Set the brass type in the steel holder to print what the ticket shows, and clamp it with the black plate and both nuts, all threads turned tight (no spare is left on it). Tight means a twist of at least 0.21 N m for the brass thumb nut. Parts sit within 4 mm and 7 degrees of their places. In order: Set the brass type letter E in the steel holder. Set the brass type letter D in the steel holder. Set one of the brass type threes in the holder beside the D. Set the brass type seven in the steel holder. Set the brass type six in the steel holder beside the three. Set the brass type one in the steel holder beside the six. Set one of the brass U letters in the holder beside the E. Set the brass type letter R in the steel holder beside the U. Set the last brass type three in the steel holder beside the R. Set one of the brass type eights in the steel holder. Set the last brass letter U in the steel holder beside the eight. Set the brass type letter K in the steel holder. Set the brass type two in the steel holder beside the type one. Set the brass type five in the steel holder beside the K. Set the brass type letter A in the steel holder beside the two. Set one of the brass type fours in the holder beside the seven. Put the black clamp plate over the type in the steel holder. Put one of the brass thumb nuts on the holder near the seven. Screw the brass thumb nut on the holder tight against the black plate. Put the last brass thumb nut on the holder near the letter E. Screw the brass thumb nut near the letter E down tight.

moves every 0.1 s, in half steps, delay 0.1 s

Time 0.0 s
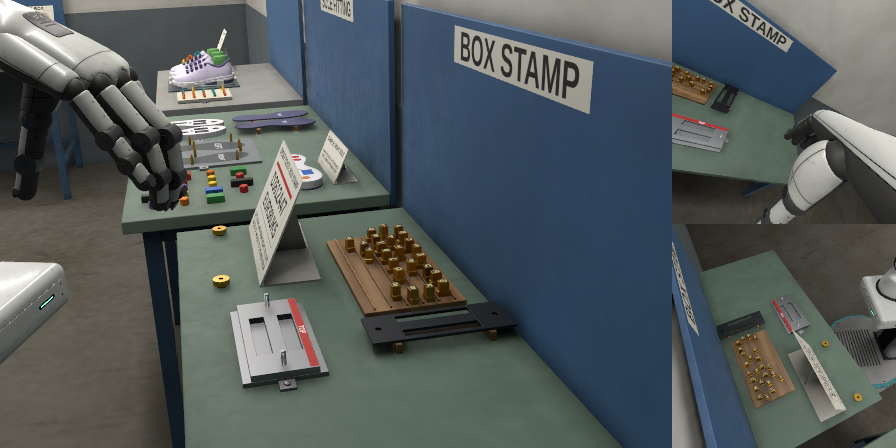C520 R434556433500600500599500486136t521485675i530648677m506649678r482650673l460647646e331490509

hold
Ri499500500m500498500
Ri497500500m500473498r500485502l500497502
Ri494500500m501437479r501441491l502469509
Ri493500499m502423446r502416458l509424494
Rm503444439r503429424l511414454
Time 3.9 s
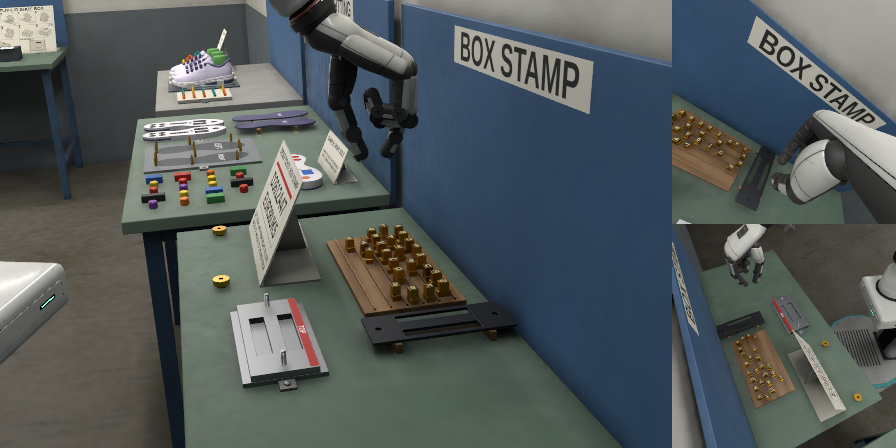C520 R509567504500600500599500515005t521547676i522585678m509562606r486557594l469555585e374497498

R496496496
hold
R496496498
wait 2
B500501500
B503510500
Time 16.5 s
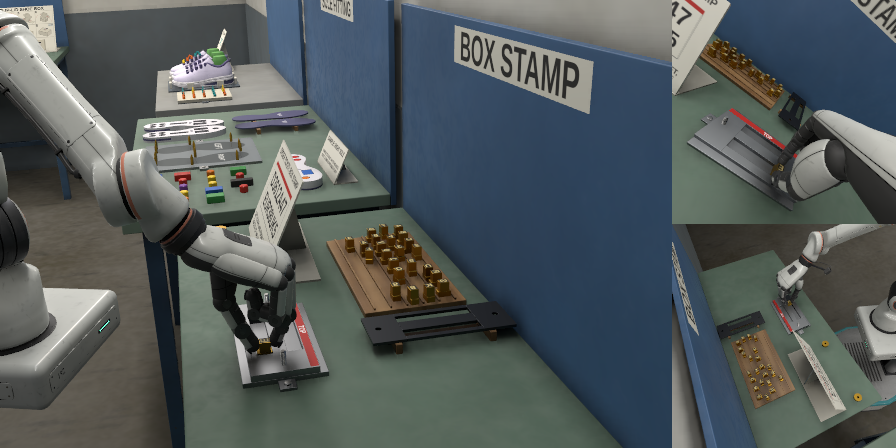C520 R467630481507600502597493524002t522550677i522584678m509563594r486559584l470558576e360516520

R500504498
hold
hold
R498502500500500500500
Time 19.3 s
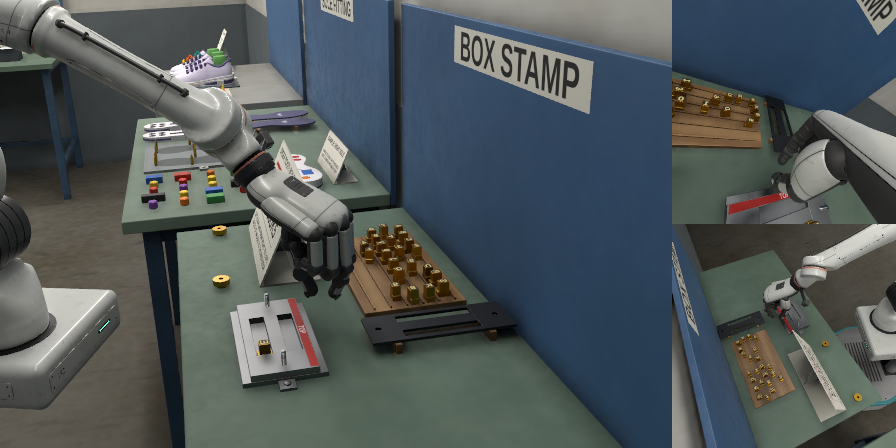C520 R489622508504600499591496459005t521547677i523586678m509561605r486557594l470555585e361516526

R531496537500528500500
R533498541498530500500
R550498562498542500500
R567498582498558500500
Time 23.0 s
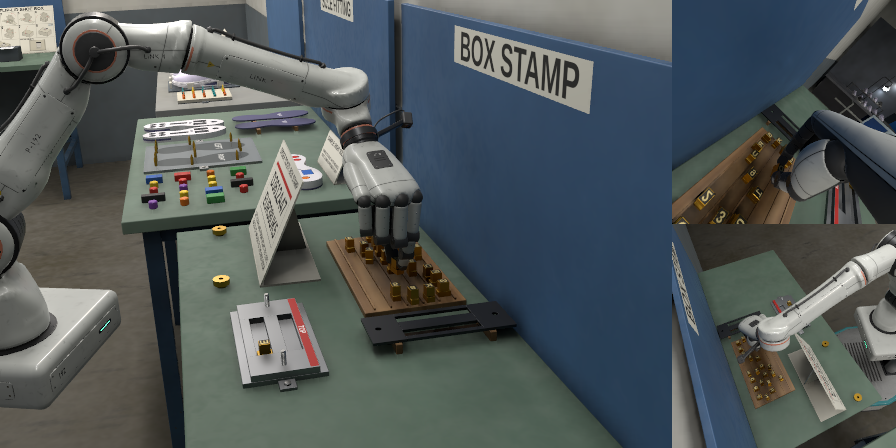C520 R517621535501600495546495411001t521550677i523582678m509561596r486557586l470557578e398530539

R435490416504440510500
R433494412504436510500m500500499r500502499
R439494418504444508500
R448494432504454508500
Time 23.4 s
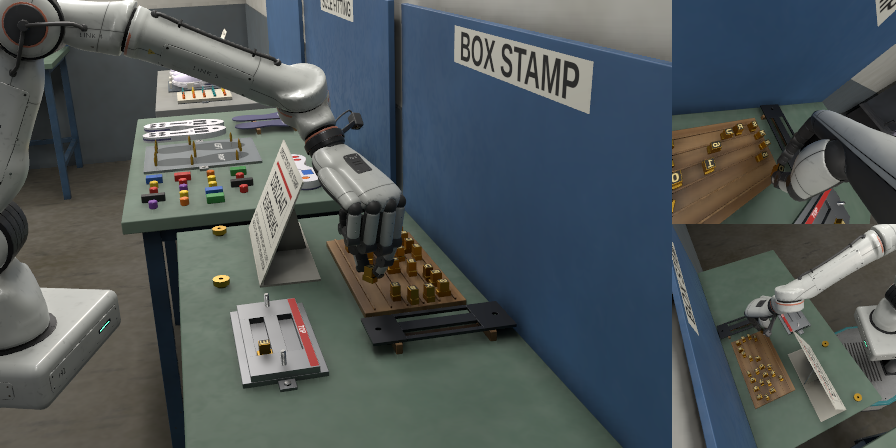C520 R503620518495600496580501440002t521550677i523582679m509563595r486558584l470557576e378520528

R454496439504458508500
R458496443504460508500
R460496447504464506500
R462496449504464506500
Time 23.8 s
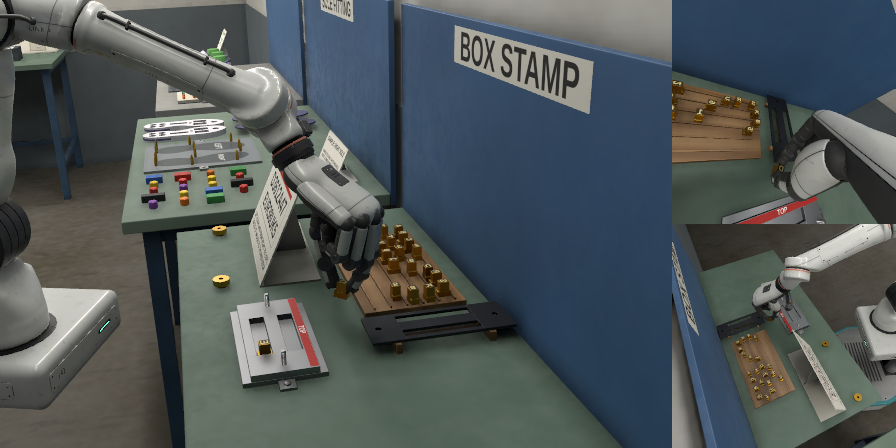C520 R494620505490599496594508468002t521550677i523582679m509563594r486559584l470557576e370518524

R462498449504464506500
R462502451506466506500
R462504451506466506500
R462506449506464508500
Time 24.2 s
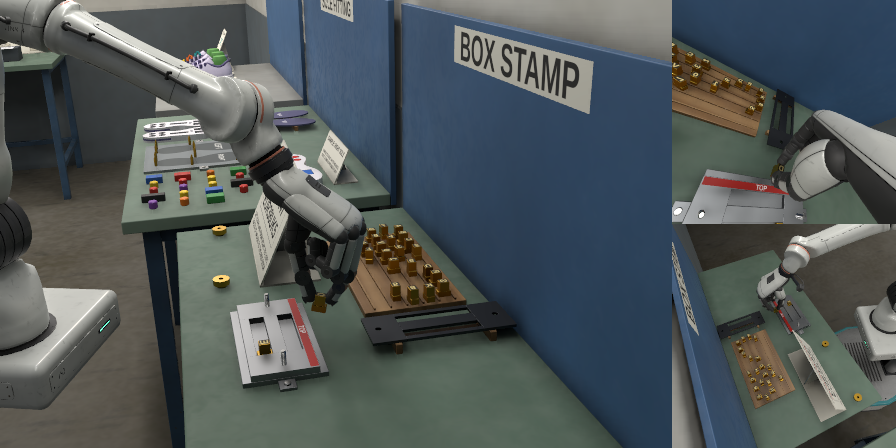C520 R486620494487599496599513494002t521550677i523582679m509563594r486559584l470557576e368517521

R467506455506468506500
R473508463504474504500
R483506477502482504500
hold
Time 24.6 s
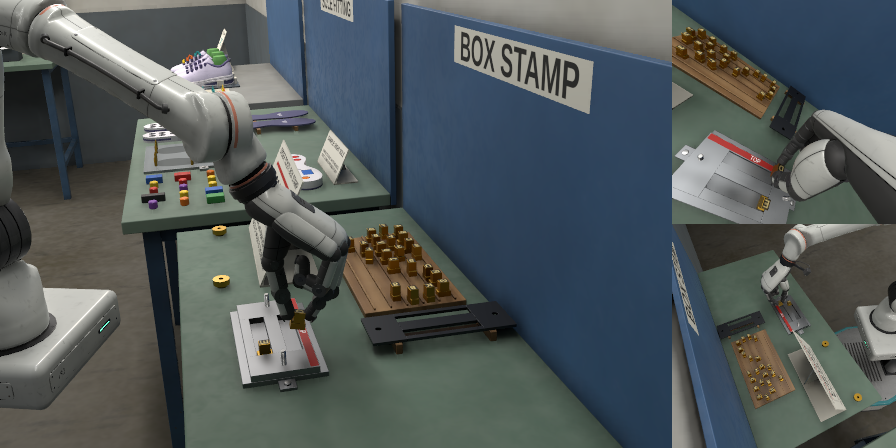C520 R479622485485599496597516516002t521550677i523582679m509563594r486559584l470557576e370518518

R498498500
hold
hold
hold
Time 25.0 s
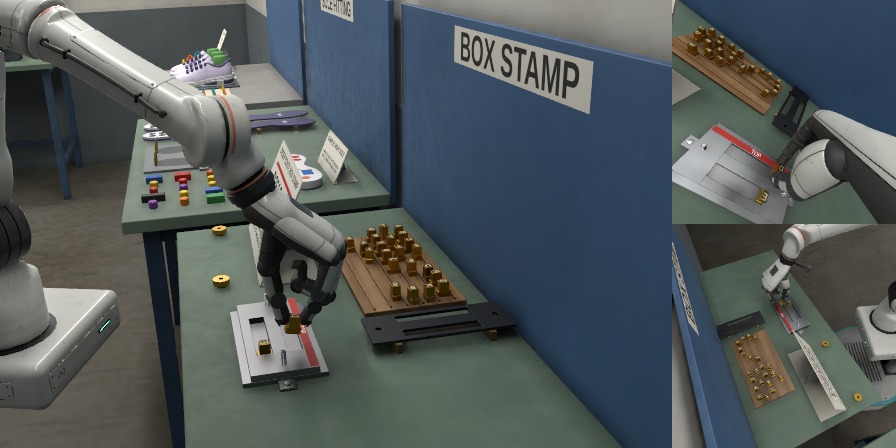C520 R479622485484599496597517518002t521550677i523582679m509563594r486559584l470557576e370518518

hold
hold
R498500502
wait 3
R498506498500502500500
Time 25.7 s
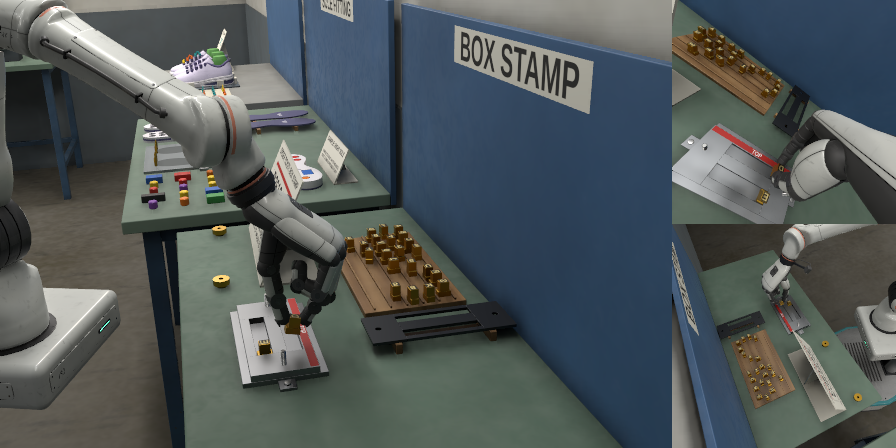C520 R479622485484599496597517518002t521550677i523582679m509563594r486559584l470557576e370518518

R498514498500504498500
R498520498
R498518500500502500500
R498516500
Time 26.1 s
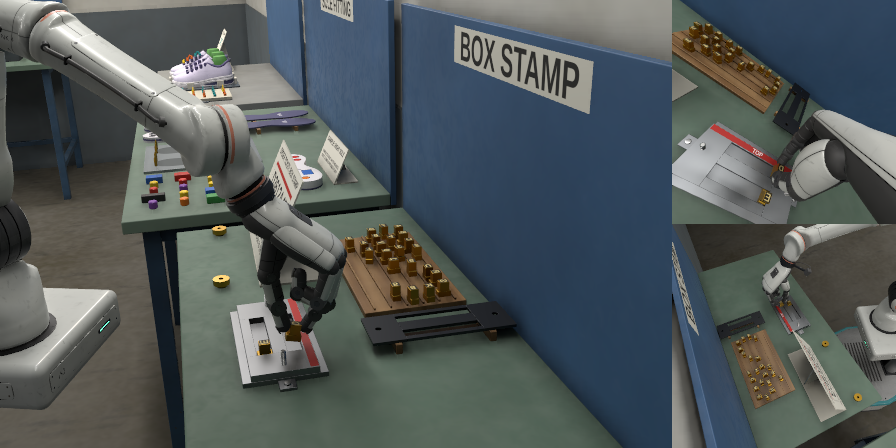C520 R479625485484599497597516516002t521550677i523582679m509563594r486559584l470557576e371518517

R500510500
R500504500500500498500
R500500502500500494500
R496500500502500486500t502507498
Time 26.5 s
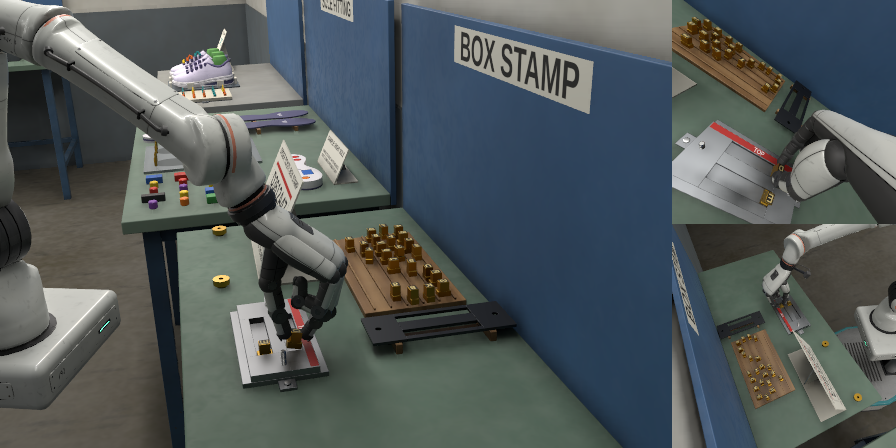C520 R479628485485599497597516516002t521550677i523582679m509563594r486559584l470557576e372519517

R490500500505500478500
R486500498505500472500
R486500496505500472500
R490504496505500484500
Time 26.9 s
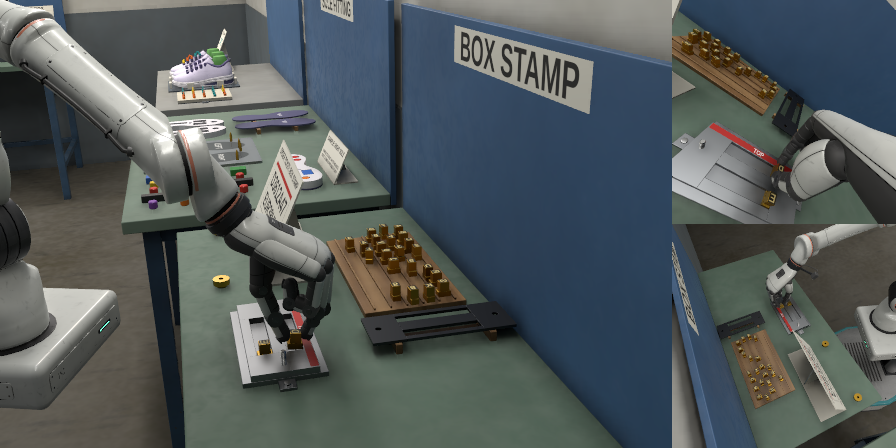C520 R478628485504600500599496516002t522549677i523582678m509563594r486559584l470557576e365517519

R494506496502500494500
R498506496
R500506496
hold
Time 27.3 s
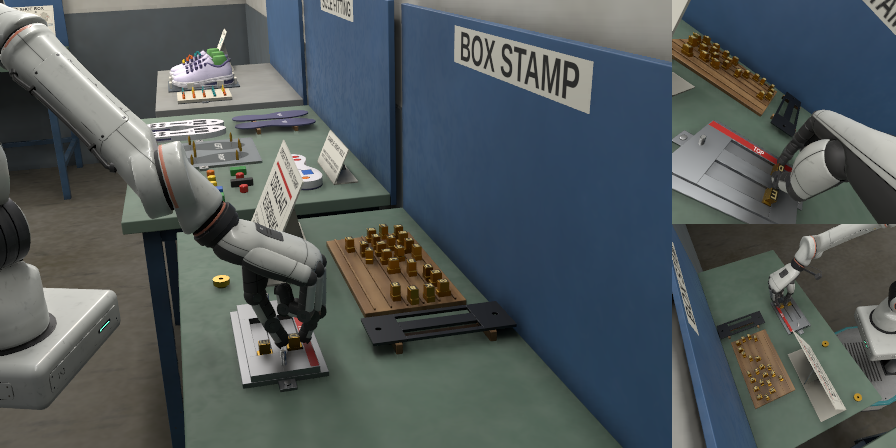C520 R478630484506600501598494516002t522549677i523582678m509563594r486559584l470557576e365517518

R498500498
hold
hold
hold
